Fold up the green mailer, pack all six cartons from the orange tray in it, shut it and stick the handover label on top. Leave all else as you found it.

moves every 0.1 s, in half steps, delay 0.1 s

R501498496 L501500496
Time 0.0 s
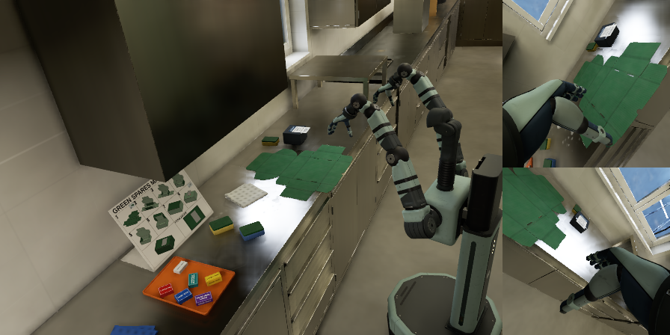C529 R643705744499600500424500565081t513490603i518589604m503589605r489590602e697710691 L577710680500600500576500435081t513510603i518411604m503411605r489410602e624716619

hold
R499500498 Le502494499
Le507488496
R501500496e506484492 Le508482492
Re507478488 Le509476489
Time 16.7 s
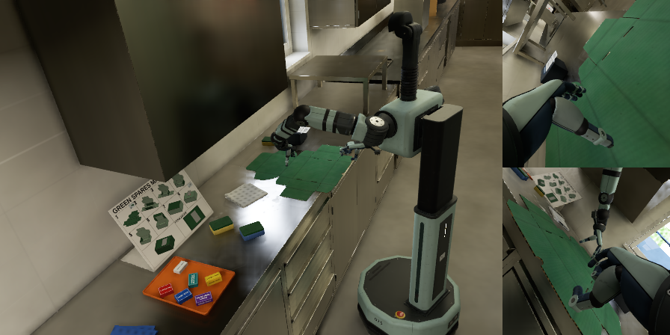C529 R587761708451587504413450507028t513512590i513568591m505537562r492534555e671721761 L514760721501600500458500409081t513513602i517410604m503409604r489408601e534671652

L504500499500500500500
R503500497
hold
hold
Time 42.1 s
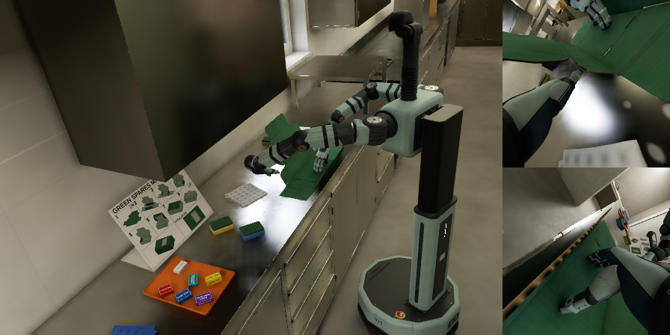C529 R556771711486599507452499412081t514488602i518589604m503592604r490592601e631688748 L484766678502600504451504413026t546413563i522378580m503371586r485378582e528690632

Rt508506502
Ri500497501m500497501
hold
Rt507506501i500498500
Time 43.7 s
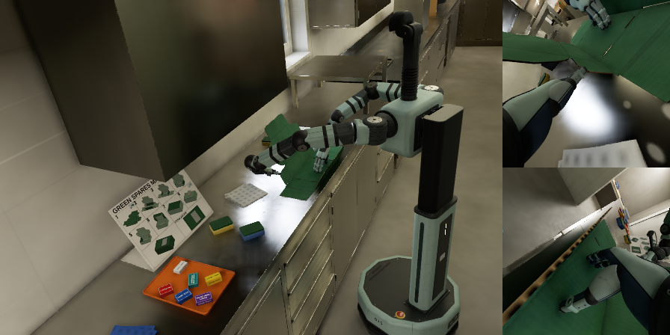C529 R556771712486599507452500412081t514490603i518590604m503592604r490592601e631688748 L484766679502600503451504413035t561424568i521382585m503372587r485379582e528690632

Rt505509502m501495502 Lt458591521i497504502m500516503r504509505
Rt505509502i500501500 Lt445572504i499502500m500507499
Ri500502499 Lt459541493i500499498m500504499
Lt479518491i500498497
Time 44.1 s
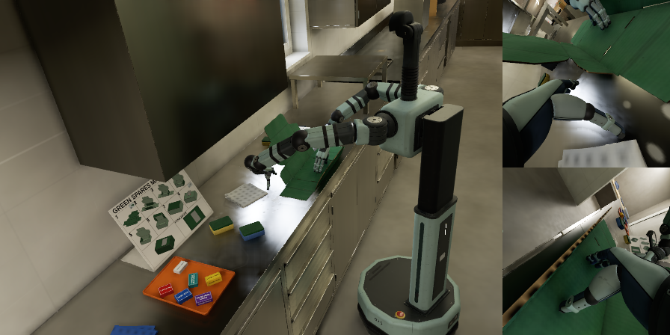C529 R556771712486599507452499413081t514489603i518590604m503592604r490592601e631688748 L484766679502600503451504413081t526520596i518389592m503388591r489388588e528691632

Rt504508502m501495501 Li500498497
Lt495503497i500498497
Lt498501498i500498497
Rm501494502 Li500498497
Rt504509502 Li500498496
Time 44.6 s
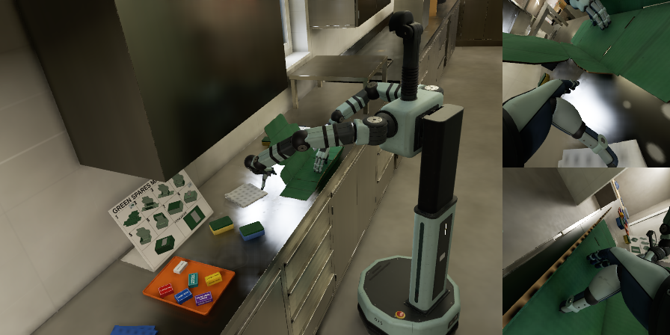C529 R556771712486599507451499413081t514489603i518591603m503592604r490592601e631688748 L484766679502600503451504413081t512531590i518390592m503390591r490389588e528691632

hold
Rm501494501
Li500501500
Rt503509502
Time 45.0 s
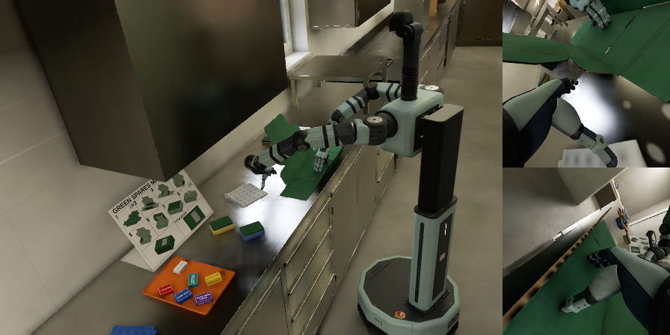C529 R556771712486599507451499413081t514489603i518591603m503592605r490592601e631688748 L484766679502600503451504413081t513531589i518388589m503390591r490389588e528691632

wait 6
Ri500499501m501493502
hold
hold
Rt503508502
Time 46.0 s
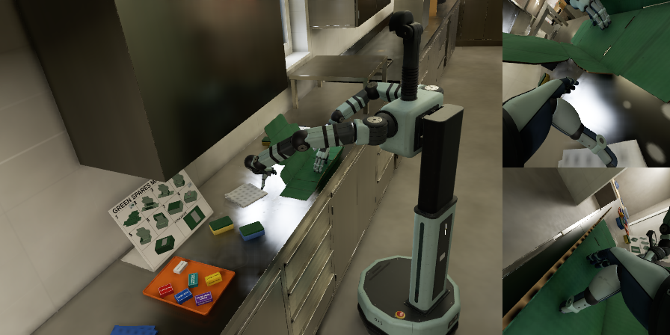C529 R556771711486599507451499413081t513489603i517590604m503592604r490592601e631688748 L484766679502600503451504413081t513531589i518390590m503390591r490389588e528691632

hold
L506500498
Ri501500500 L522506481497500503500
L539514460493498504500e500440485
L549510445e506432478
L552502442e508440475
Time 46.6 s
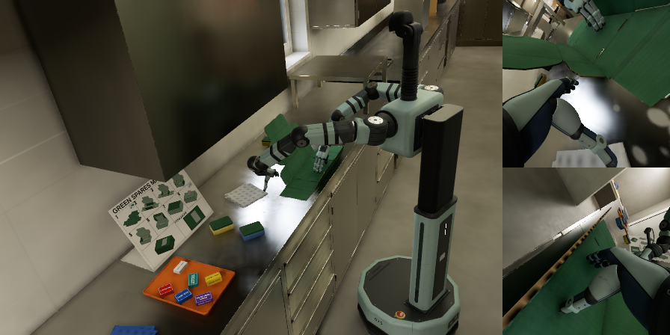C529 R556771711486599506451499413081t513489603i518590604m503591605r490592601e631689748 L488768674500600501452501412081t513531589i518390590m503390591r490389588e528683631

L559498457e509446487
L565498474e512448499
Ri500501500m502493502 L568496491i501500499e512454505
L564494507e512460513
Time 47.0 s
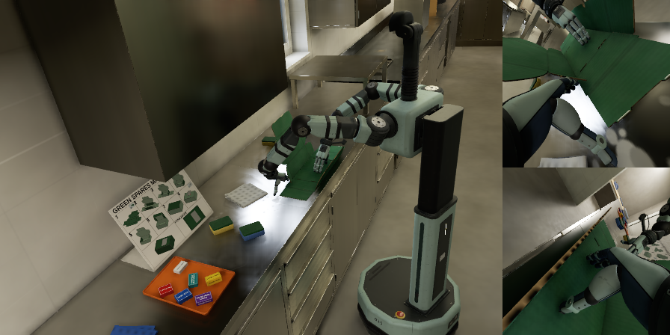C529 R556771711486599506451499413081t513489603i518590604m503591605r490592601e631689748 L501768665500600501452501412081t513531589i517390590m503390591r490389588e530670627

L561490525e512464522
Rm502493501 L556490536e511470526
L549500536
L544510531
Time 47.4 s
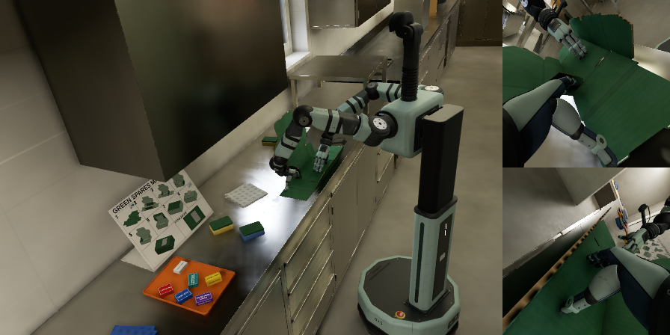C529 R556771711486599506451499413081t513489603i518591604m503591605r490592601e631689748 L514767669500600500452501412081t513531589i518390589m503390591r490389588e532662631

L530514533m501499499
L516512543r500499499
Ri499500499 L502512545r500499498
Ri499500499m502494502 L493512543
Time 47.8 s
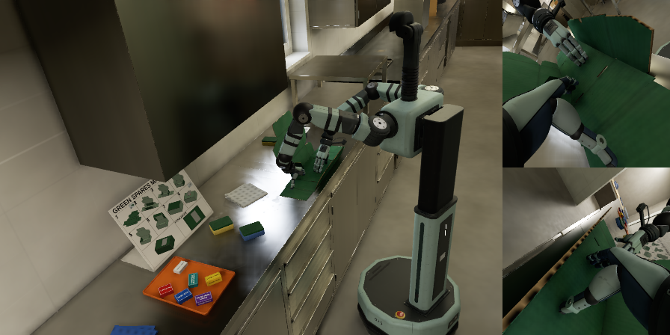C529 R556771711486599507451499413081t513488603i518591604m503591604r490592601e631689748 L520769677501600501452501412081t513531589i518390589m504389591r490390589e533662637

Ri500501499 L495508528r499499498
Ri500502498
Ri500502498 Lr499499499
Rt503508502i500503497 L501498496r499499500
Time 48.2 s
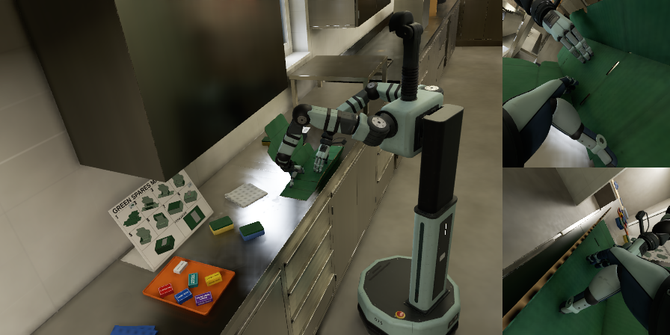C529 R556771711486599506451499413081t513489603i517589604m503591605r490592601e631689748 L519771683501600500452501412081t513531589i518390589m504389590r490389587e532665640

Ri500505497 L505490474
Ri500505496 L504482447
Ri500501500 L474482445r499500501
Ri500498502 L443488458498500501500
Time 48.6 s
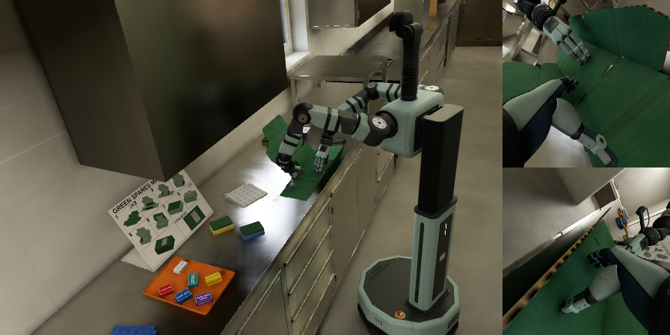C529 R556771711486599506451499413081t513489603i517593601m504591605r490592601e631689748 L520769677500600501452501412081t513531589i518390589m504389590r490388587e533662637

L452494476
Lr500501500
Rm501494501
Rt503508502
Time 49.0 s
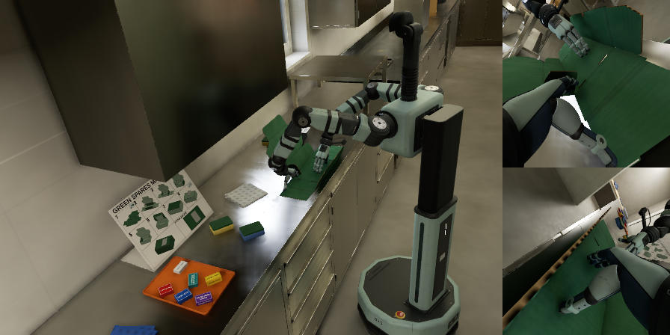C529 R556771711486599506451499413081t513488602i517592603m504591605r490592601e631689748 L511767671500600500452500412081t513531589i518390589m504389590r489388587e532664632

hold
hold
L501500502
Rt503507501 L499500502
hold
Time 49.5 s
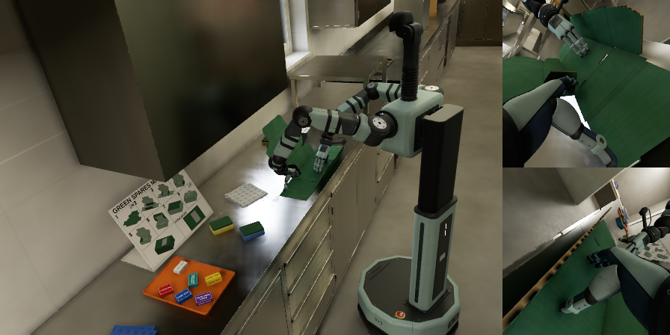C529 R556771711486599507451499413081t513488602i517591603m503591604r490592601e631689748 L511767671500600500452500412081t513531589i518390589m504389590r489389587e532664632

Rt503506501m501494501
hold
hold
Rt503505501i501499500m502494502 L517500462
Rt503504501 L533500424
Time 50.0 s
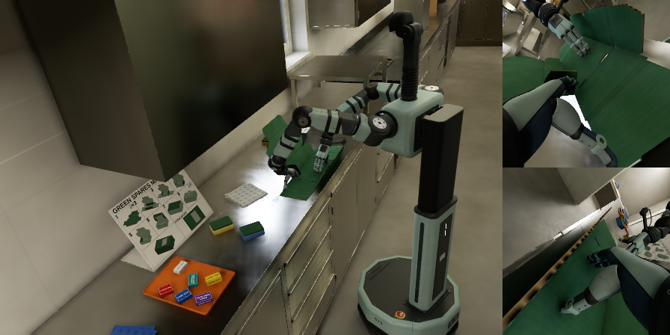C529 R556771711486599507451499413081t513489602i517591603m503592604r490592601e631689748 L511767671500600500452500412081t513531589i518390589m504389590r489389587e532664632

L538500413
Rt501502501i500499500m501496501 L538500413
Rt500505501i500497501m500498500 L538502413
Rt500509503i499495502m500497501 L539502417
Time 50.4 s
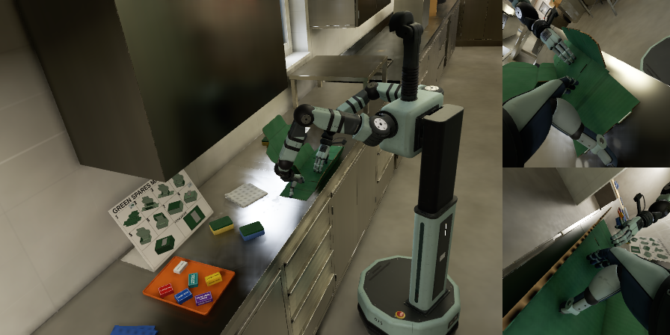C529 R556771711486599507451499413081t513488602i518591603m503591604r490592601e631689748 L518768654500600500452500412081t513531589i518390589m504389590r489389587e533659625

Rt500514503i500493502m500497501 L549500439
Rt500515503i500493502m501496501 L559498459e507486488
Rt501514503 L561498466
Rt501512503i500495502 L561500466
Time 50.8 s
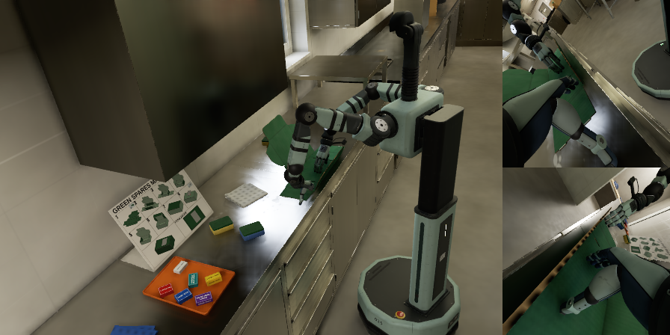C529 R556771711486599507451499413081t512489602i517588604m502591604r490592601e631689748 L529768639500600500452500412081t513531589i518390589m504389590r489389587e535656621

R507518502499500498500t501510503i500496502m501497501 L561500466
Rt501507502i500498501m501498501 L560500475
Rt501505502i500499500 L551502519
Rt501503501i501500500m501499501 L532504562
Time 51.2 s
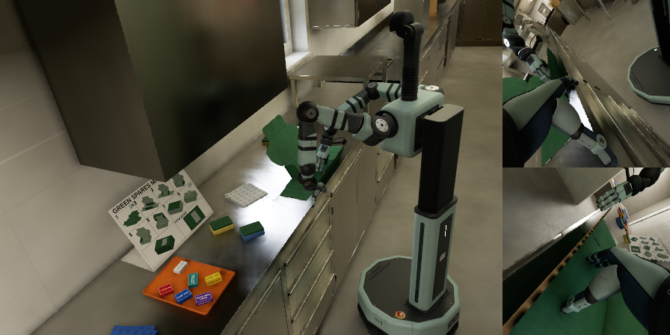C529 R557771711486599507451499413081t512489603i517588605m503591604r490592601e631689748 L543768632500600500452500412081t513531589i518390589m504389590r489389587e536655620

Rt501502501i501501500 L491502557
Rm501500500 L451500532
Rt501501500i500502499 L439500527
L444500538r500500501
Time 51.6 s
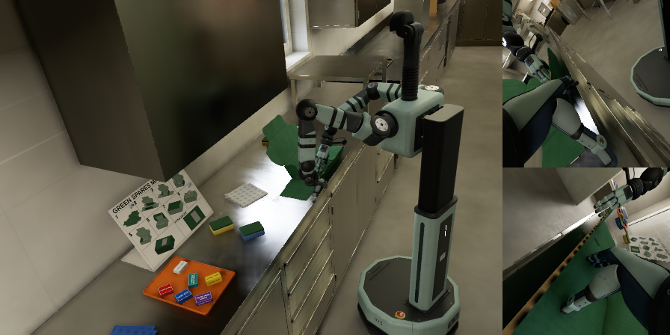C529 R557771711486599506451499413081t511489603i517588604m503590604r490592601e631689748 L541769643500600500452500412081t513531589i518390589m504389590r489389587e535655624

Rt501501500 L459500553
Rm501501501 L473498561
Rt501501501 L489496565
L502494566
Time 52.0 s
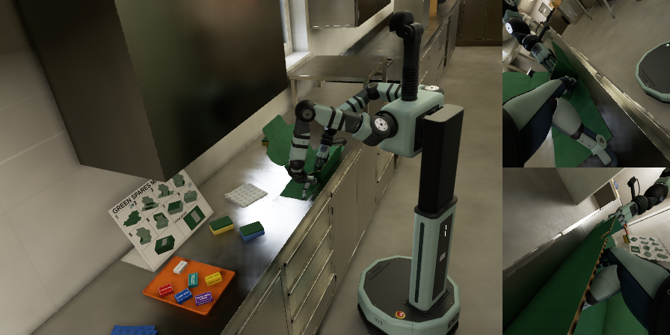C529 R557771711486599506451499413081t511488602i517589604m503590604r490592601e631689748 L531769655500600500452500412081t513531589i518390589m504389590r490390588e535656630

L508498558r499499499
L510502549
L519506538m499499500
L532508533i500499500
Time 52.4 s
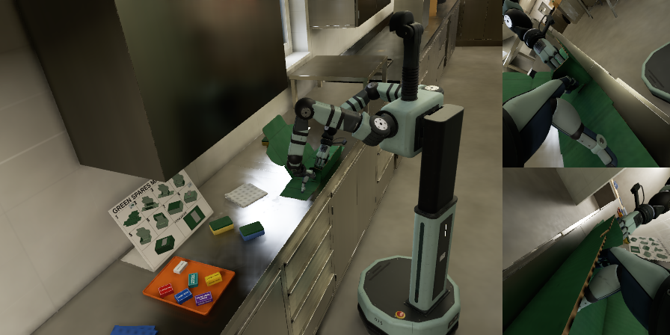C529 R557771711486599506451499413081t511489603i517589604m503590604r490592601e631689748 L532768666500600500452500412081t513531589i518391590m504390590r489389588e535656634

R507518502t501500500 L540510524
L542510515i500498499
L527506507i500498499
R505512503i501502500m501501500
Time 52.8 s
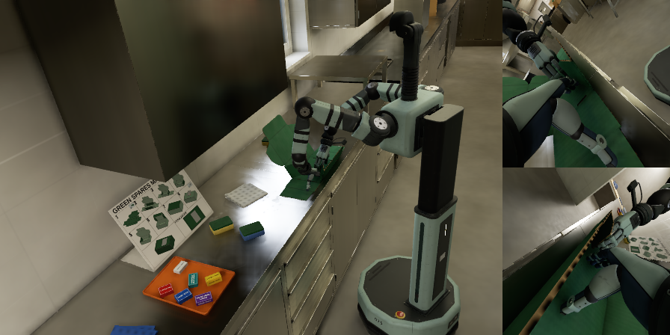C529 R556771711486599506451498413081t511488603i517589604m503590604r490592601e631689748 L540770671500600500452500412081t513531589i517391590m503389591r489389588e535657639

R500480506t501495498i501507497m501506497r500505497e500494500 L502500499
R496448516t500487493i500514492m501514492r500513492 L498498499
R508448543499500498500t500482488i500515490m500517489r500516489 L474490489i501500500
R530476572498500494500t499486489i500515488m500512491 L455484473
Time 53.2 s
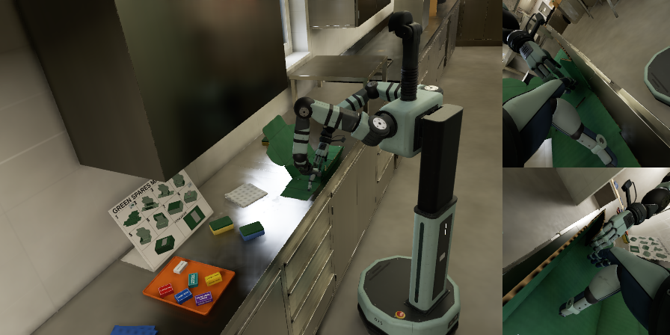C529 R555766713487599506451499413081t512484601i518595601m504596602r490596599e632686749 L540771671501600500452500412081t513531589i517389589m503389591r489389588e535657639

R539494587496500495500t501492493m500509493r500507494 L473488447i501501500
R537498589496500495500r500505496 L499490428t500499502i500503502m500502502r500502502
R535500588498498494500t501497497r500503497 L503462443t500495505i500506505m500506504r500506505
R534500586498498494500m500501499 L495428474t500492507i500509507m500509507r500509507e533442476
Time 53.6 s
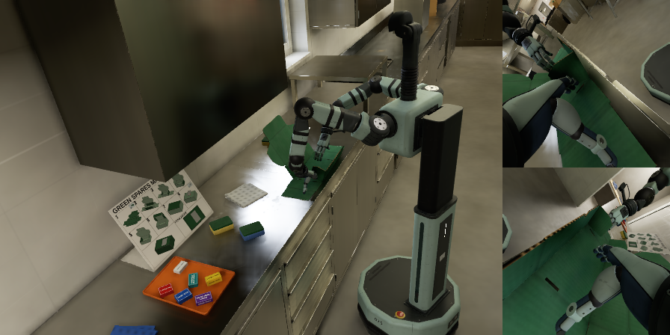C529 R562763731491600504451499413081t512470591i518610590m504610592r490609589e639683755 L534768661500600500452500412081t513531589i518390590m503389591r489389588e535655632

R535498588496500495500 L482410501t500489508i500511508m500511508r500511508
R537498589496500495500 L477414521i500512508m500511508r500511507
R535500590498500494500 L495444555t500494504i500511507m500511507r500511507
R535502588498500494500 L520476588t500496502i500504503m500505503r500505503
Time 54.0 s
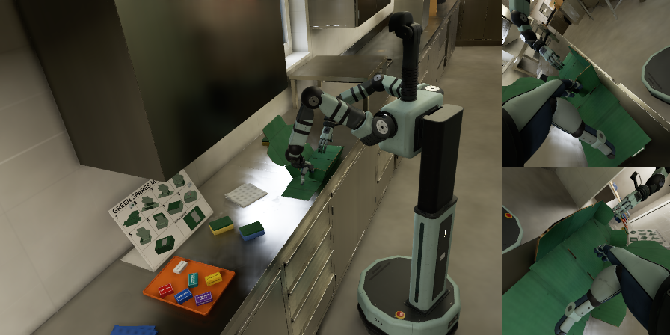C529 R570763750495600502452499413081t513468589i518610589m504611591r490611587e642682757 L531751660500600500452500412081t513521597i518402598m503401600r490401597e543642628

R535502588498500494500 L534490601t500496503i500504503m500505503r500505503
R533500580498500494500 L537490602t500494503
R522498548 L539490601t500497501i500505502m500503501r500502501
R510498512 L537488598t500502499i500502501m500501500
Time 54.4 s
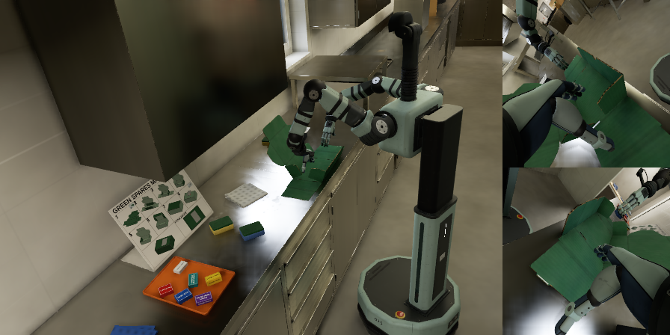C529 R577763769499600500452500412081t513468589i518610589m504611591r490611587e641685757 L536747681501600499452500412081t513515601i518408603m503408604r490408601e547639639

L537488598t500499501
R503498497 L531490591
L520496557
L510498520
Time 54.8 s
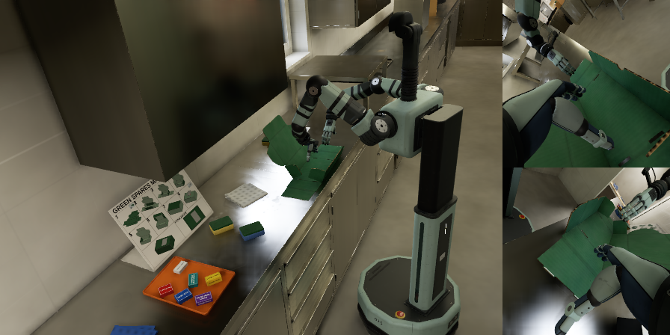C529 R578763771500600500452500412081t513468589i518610589m504611591r490611587e641685757 L543745702500600499452500412081t512514602i518409604m503409604r490408601e550640651

hold
hold
hold
hold
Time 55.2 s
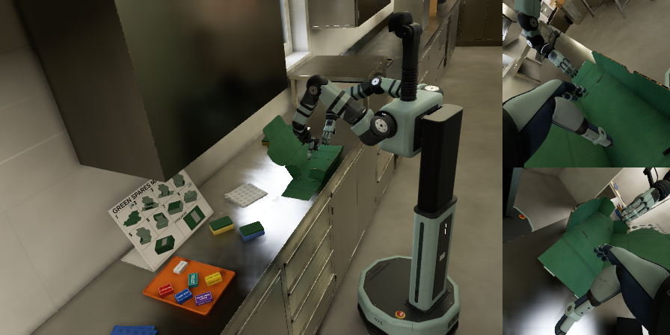C529 R578763771500600500452500412081t513468589i518610589m504611591r490611587e641685757 L544745705501600500452500412081t512512603i518409604m503409604r490408601e551640652

L501498498
hold
hold
hold
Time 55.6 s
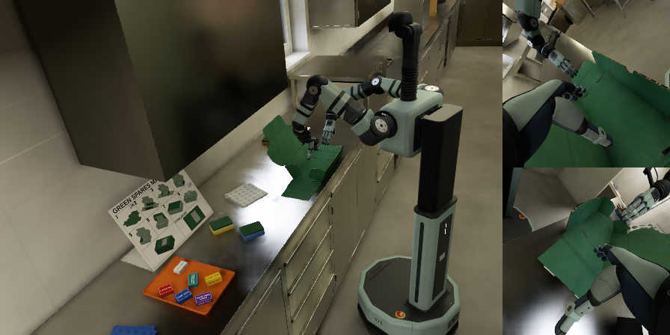C529 R578763771500600500452500412081t513468589i518610589m504611591r490611587e641685757 L544745705501600500452500412081t512512603i518409604m503409604r490408601e551640652

R506498498
R509498502500502500500 L503500503501502502500 B500500503
R514500505 L506500507 B500499506
R518500505500504500500 L509498510500504500500 B501498509
R522498506500506500500 L513498515500506500500 B501498512
